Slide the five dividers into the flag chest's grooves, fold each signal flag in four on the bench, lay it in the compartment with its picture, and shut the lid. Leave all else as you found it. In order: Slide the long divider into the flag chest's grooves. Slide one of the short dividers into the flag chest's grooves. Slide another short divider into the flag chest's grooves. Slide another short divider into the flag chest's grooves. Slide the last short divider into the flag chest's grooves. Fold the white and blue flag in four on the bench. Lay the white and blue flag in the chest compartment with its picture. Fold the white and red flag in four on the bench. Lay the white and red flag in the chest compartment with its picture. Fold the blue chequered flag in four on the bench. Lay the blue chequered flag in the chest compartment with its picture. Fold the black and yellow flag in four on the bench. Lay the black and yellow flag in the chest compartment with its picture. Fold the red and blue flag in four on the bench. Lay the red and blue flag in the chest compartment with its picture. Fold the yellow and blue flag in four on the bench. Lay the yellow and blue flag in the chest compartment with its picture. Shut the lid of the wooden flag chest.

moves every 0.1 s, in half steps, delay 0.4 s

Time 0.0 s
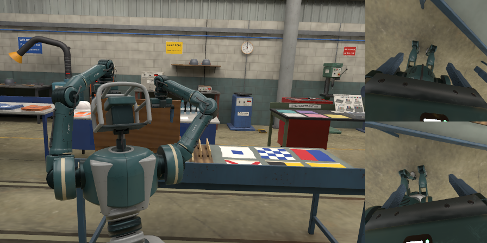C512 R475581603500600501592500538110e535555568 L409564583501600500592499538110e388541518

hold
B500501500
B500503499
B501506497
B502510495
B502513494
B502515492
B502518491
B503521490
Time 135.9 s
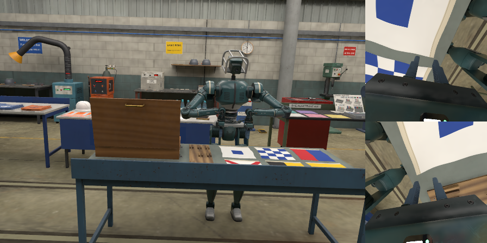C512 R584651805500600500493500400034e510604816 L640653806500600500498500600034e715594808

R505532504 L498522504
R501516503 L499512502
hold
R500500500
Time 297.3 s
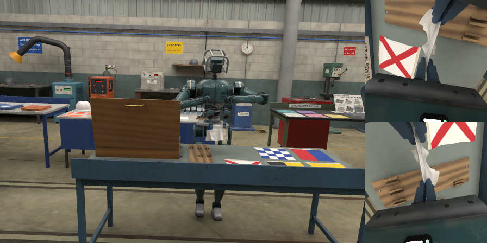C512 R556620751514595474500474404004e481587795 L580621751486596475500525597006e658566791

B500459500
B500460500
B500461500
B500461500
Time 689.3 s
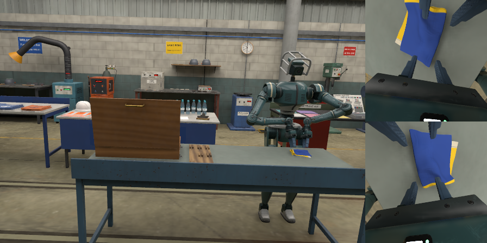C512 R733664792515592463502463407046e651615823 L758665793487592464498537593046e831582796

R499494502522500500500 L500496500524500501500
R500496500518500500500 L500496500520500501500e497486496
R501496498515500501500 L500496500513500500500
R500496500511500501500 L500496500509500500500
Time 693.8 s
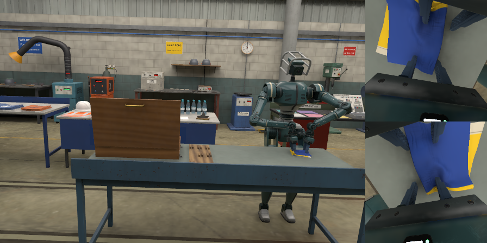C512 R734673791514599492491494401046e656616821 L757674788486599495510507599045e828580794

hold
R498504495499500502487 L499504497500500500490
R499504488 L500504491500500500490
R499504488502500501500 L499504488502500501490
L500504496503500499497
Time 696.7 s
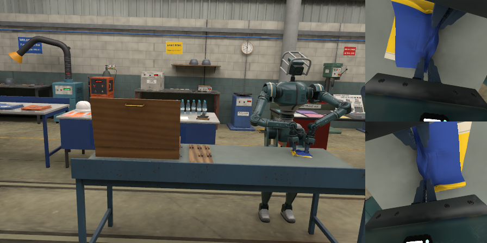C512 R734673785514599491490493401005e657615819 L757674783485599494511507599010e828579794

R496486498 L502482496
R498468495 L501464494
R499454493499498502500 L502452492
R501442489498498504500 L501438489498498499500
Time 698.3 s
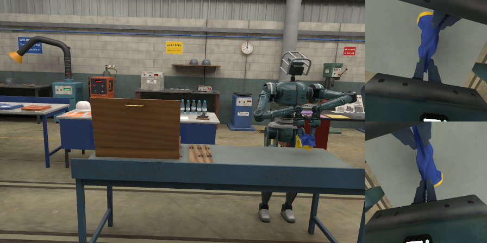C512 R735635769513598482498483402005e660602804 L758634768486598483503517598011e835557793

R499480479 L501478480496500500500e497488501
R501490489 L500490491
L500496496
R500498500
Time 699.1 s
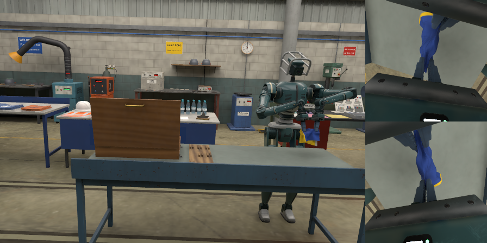C512 R736622758512596475498475403005e664595798 L758622757486596475503525597011e834550794

hold
hold
hold
hold
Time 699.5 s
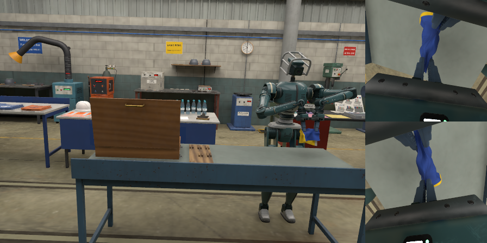C512 R736622758512596475498475403005e663595798 L758622757486596475503525597011e834550794

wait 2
B500499500
B500498500
B500497500
B500495500
B500494500
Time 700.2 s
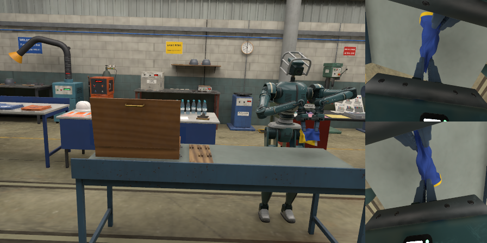C512 R736622758512596475498475403005e663595798 L758622757486596476503525597011e834550794

B500493500
B500492500
B500491500
B500490500
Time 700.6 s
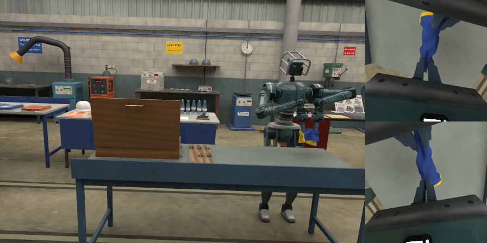C512 R734622758512596475498475403005e662595798 L756622757486596476503525597011e832550794

B500488500
B500487500
B500486500
B500486500
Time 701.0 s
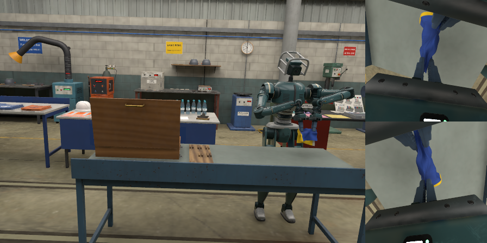C512 R731622758512596475498475403005e659595797 L753622757486596476503525597011e829550794

B500485500
B500483500
B500482500
B499481500
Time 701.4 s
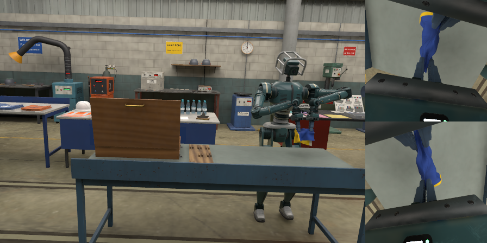C512 R724622757512596475498475403005e652595797 L746622756486596476503525597011e822550793

B499480500
B500479500
B500478500
B500477500
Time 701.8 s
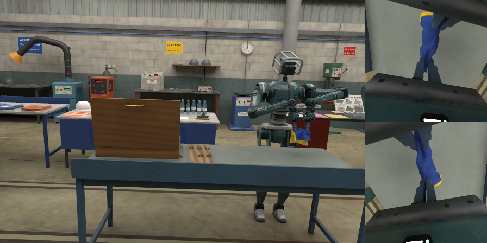C512 R717622757512596475498475403005e646595797 L739622756486596476503525597011e816550793

B500476500
B500475500
B500474500
B500473500
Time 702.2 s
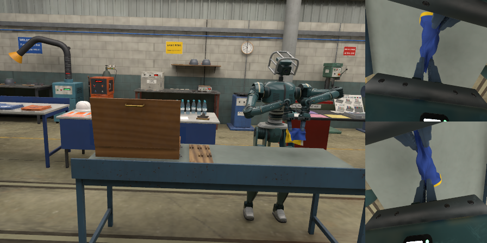C512 R708622757512596475498475403005e637595797 L730622756486596476503525597011e807550793

B500472500
B500472500
B500471500
B499470500
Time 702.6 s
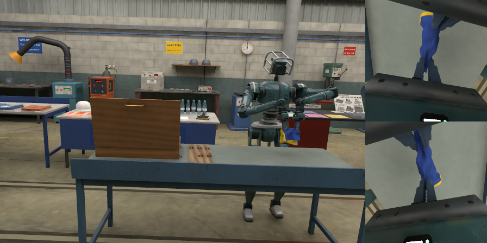C512 R697622757512596475498475403005e626595797 L719622756486596476503525597011e796550793

B499468500
B500468500
B500467500
B500466500
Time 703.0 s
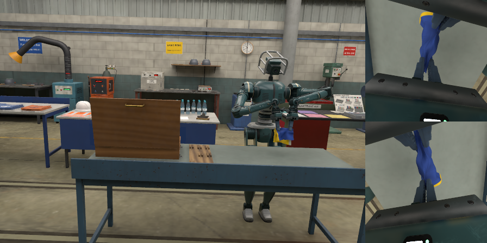C512 R685622757512596475498475403005e614595797 L707622756486596476503525597011e784550793

B500466500
B500466500
B500466500
B500465500
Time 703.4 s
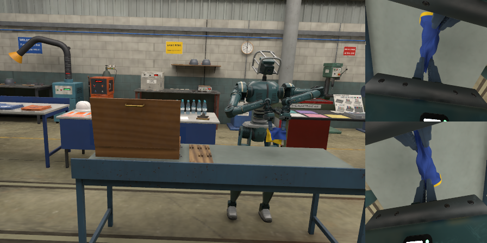C512 R670622756512596475498475403005e600595796 L692622755486596476503525597011e770550793

B500463500
B499463500
B499463500
B500463500
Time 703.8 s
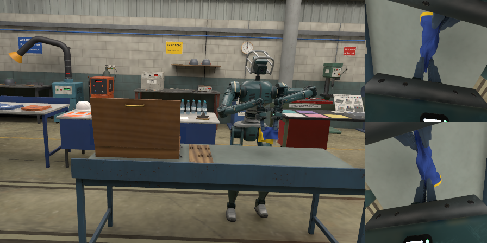C512 R655622756512596475498475403005e585595796 L677622755486596476503525597011e755550792

B500462501
B500461501
B500461500
B500460499
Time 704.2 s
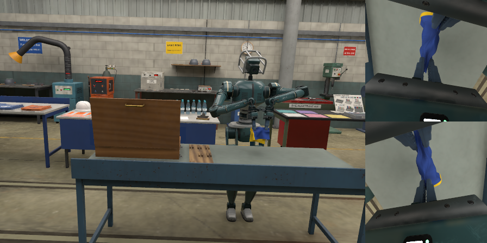C512 R637622756512596475498475403005e564595796 L659622755486596475503525597011e735550792

B500460500
B499460500
B499460500
B500459500
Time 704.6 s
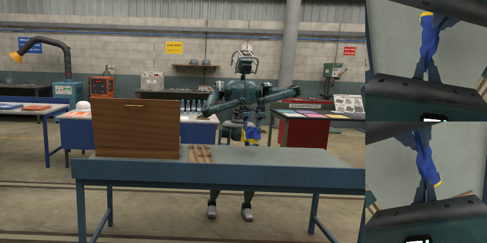C512 R622622756512596475498475403005e552595795 L644622755486596475502525597011e722550792

B500458500
B500458500
B500459500
B500460500
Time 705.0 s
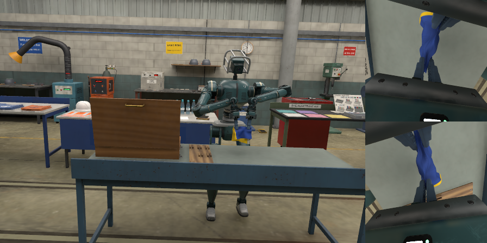C512 R605622755512596475498475403005e534595795 L626622754486596475502525597011e704550791

B499458500
B499459500
B500459500
B500458500
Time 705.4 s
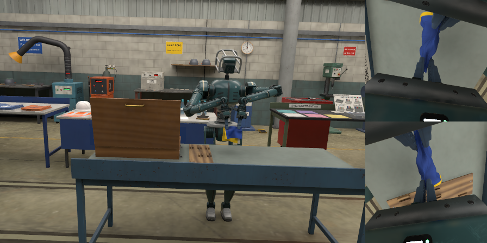C512 R584622755512596475498475403005e511595795 L606622754486596475502525597011e682550791

B500458500
B500459500
B500459500
B500459500
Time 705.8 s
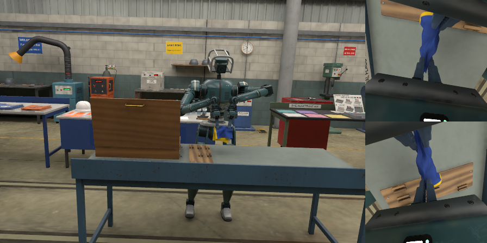C512 R566622755512596475498475403005e493595794 L588622754486596475502525597011e664550791

B500459500
B499460500
B499460501
B500459501
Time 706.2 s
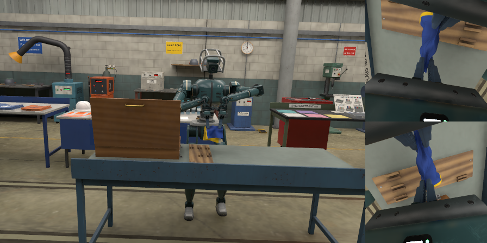C512 R550622754512596475498475403005e480595794 L572622753486596475502525597011e650550790

B500459500
R498502499 B500461499
B500461500
B500461500
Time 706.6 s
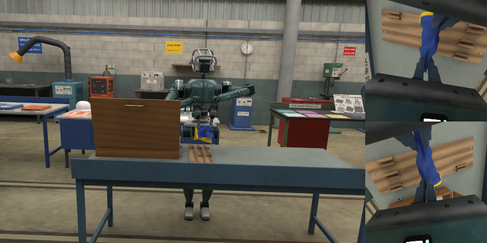C512 R533622754512596475498475403005e462595794 L555622753486596475502525597011e632550790

B499461500
B499462500
B500463500
B500464500
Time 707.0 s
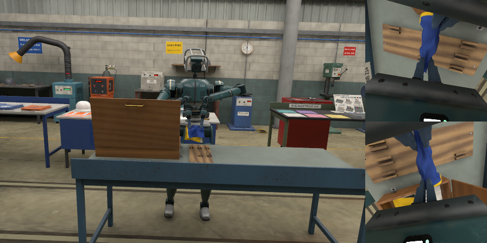C512 R515622753512596475498475403005e445595793 L537622753486596475502525597011e615550790

B500464500
B500464500
B500464500
B500466500
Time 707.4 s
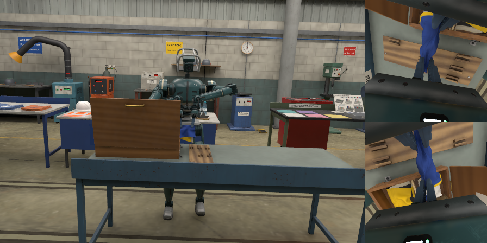C512 R498622753512596475498475403005e428595793 L520622752486596475502525597011e598550789

B500466500
B500467500
B499468500
B499468500
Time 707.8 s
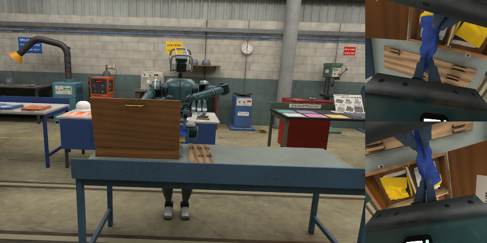C512 R481622753512596475498475403005e408595793 L503622752487596475502525597011e579550789

B500469500
B500470500
B500471500
B500472500
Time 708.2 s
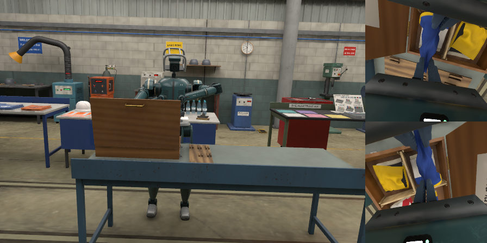C512 R467622753512596475498475403005e394595792 L489622752487596475502525597011e564550789

B500472501
B500473501
B500474500
B500476499
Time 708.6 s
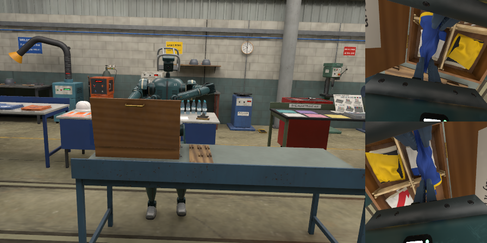C512 R455622752512596475498475403005e384595792 L477622751487596476502525597011e555550788

B500477500
B500477500
B500477500
B499478500
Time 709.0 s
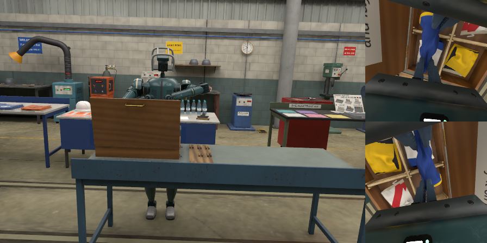C512 R444622752512596475498475403005e372595792 L466622751487596475502525597011e543550788

B499480500
B500482500
B500482500
B500483500
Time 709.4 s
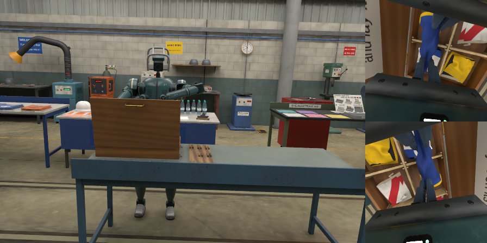C512 R434622752512596475498475403005e362595791 L456622751487596475502525597011e533550788

B500484500
B500485500
B500486500
B500488500
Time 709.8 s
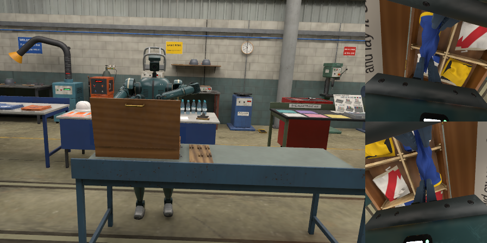C512 R426622752512596475498475403005e354595791 L448622751486596476502525597011e524550788

B500489500
B500490500
B500491500
B500492500
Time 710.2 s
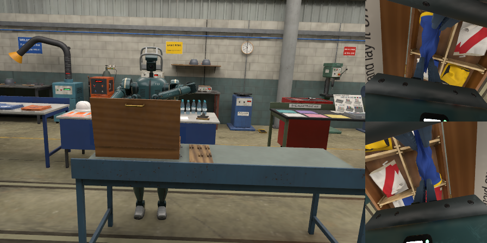C512 R419622752512596475498475403005e347595791 L441622751487596475502525597011e518550788

B500493500
B500494500
B500495500
B500497500
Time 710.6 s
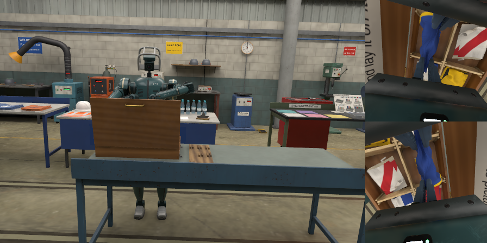C512 R415622751512596475498475403005e342595791 L437622750487596475502525597011e512550788

B500498500
hold
hold
hold
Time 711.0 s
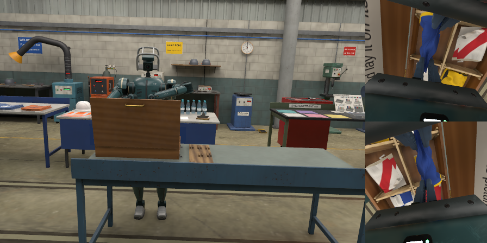C512 R412622751512596475498475403005e340595791 L434622750487596475502525597011e510550788

R500506496 L500506496
R501514489498500499500 L501514489497500501500
R502522483496502500500 L502522483496502500500
R502528479494502499500 L502530479495502502500
R503536475494502499500 L502538472493502501500
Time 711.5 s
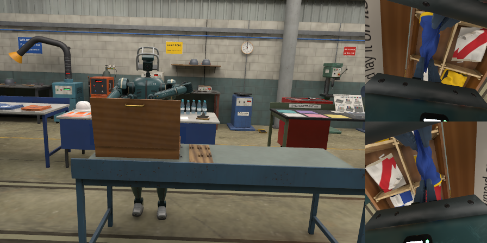C512 R412622751512596475498475403005e340595791 L434622750486596475502525597011e510550788

R501542470491504500500 L503542466493504501500
R502544468491504500500 L501546465493504501500
R503546466491502500500 L501546465490504502500
R503546466488502501500 L501546465488502503500
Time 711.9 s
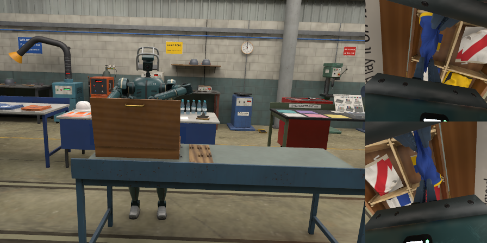C512 R413627748512595473497473404005e340596792 L435627747486595473503527596011e510553787

R501546470485502499500 L501546467486500502500
R499548475484500501500 L500548473484500501500e490524497
R498550481484500501500 L500550482486500502500
R500550500 L499550502490500502500
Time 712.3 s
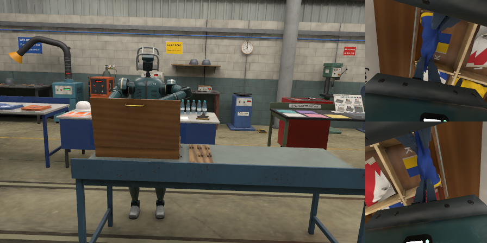C512 R413637740512593466495466406005e342600793 L435638739484593467506534594011e508561786

R501548521 L499548520497500501500
R499548533503500499500 L500548531503500499500
R499546538505500498500 L500546536505500498500
R500546540512500499500 L500546540512500499500
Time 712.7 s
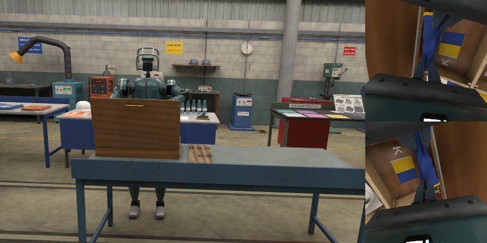C512 R413647735511589457494457410005e342604795 L435647734483590459506543590011e506565785

R500542542516500499500 L501544543516500499500
R501536538518500500500 L501538538519500498500
R499532533518500500500 L500530531517500497500
R499522524514500498500 L499522524513500500500e492500498
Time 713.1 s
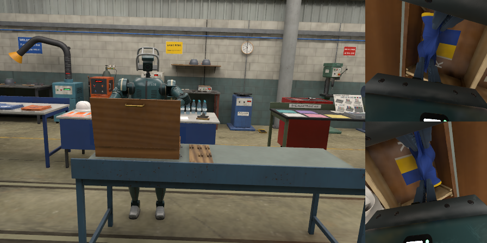C512 R413657741512590457494458410005e341609800 L435658740484590459506542590011e505572786

R500514518510500498500 L500516518511500501500e494500499
R499508511 L500508509
R500504504502500501500
hold
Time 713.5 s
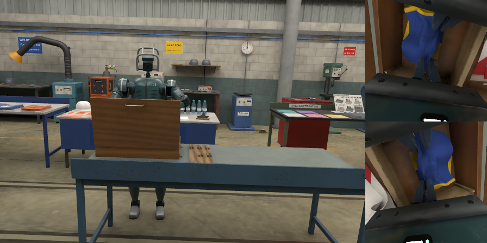C512 R413666749512594469494469405005e341611802 L435666748485594471506531595011e504576786

hold
hold
hold
R500500500500500500524 L500500500501500498517
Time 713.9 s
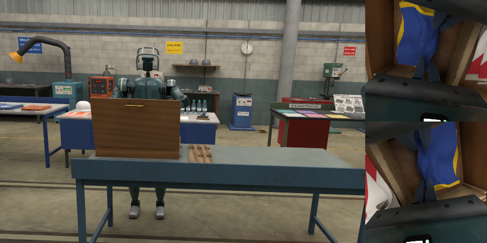C512 R413668752512596473494474404005e341612803 L435668750484596475506526596011e504576786

hold
R501498498 L501498498500500500500
L501498498
hold
R498498499 L500498500
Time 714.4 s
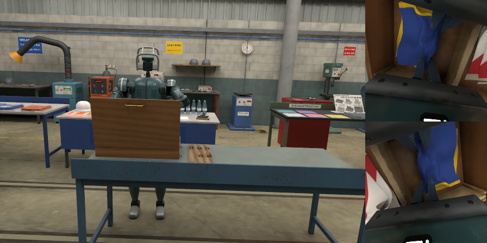C512 R413668752512596473494474404014e341612803 L435668750485596475506526596011e503576786

hold
R500500500
hold
hold
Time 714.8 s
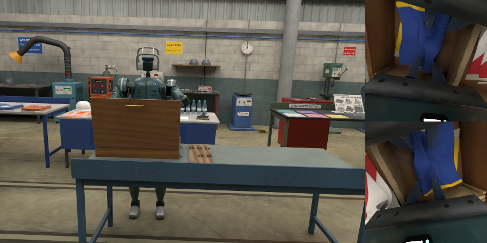C512 R413667752512596473494474404029e341611803 L435668750485596475506526596028e503576786

hold
R499488502 L500490500
R499476502 L501476503
R497462501 L501460503
R496450503 L503450504
R493436505502500501500 L506438505
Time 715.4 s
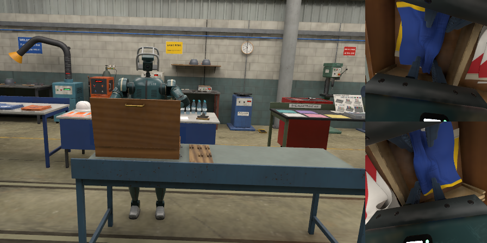C512 R413667752512596473494474404029e341611803 L435667750485596475506526596028e503575786

R489426508501498503500 L511428510501500498500
R480424513502498505500 L520426514503496495500e521448503
R472428517505496509500 L529428518503492490500
R464432518506496510500 L538430523503490488500
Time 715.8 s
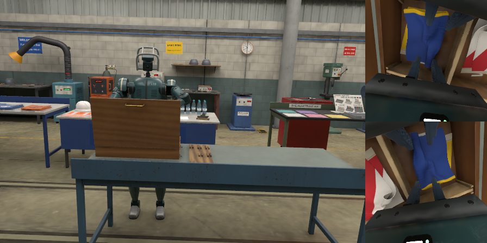C512 R413658752512596473494474404029e339609802 L436658751485596475506526596028e506571786

R460436518505496512500 L539436526505490489500
R464444518505496512500 L535444524505492489500
R472454513505496509500 L528456520503492490500
R478466509504496506500e486470489 L522466515502494492500
